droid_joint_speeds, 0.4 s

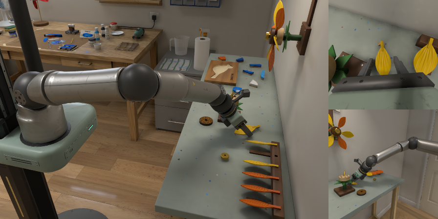R joints 12 73 59 86 -109 35 -116, 708 299 16, 57 31 -77, 48 -88 0, 59. Torso joints 520. Camera 638 -639 658, -23 82 -53, 97 26 -1

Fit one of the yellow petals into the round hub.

[0.00, -0.04, 0.00, 0.02, 0.02, 0.01, -0.01, 0.69, 0.000]
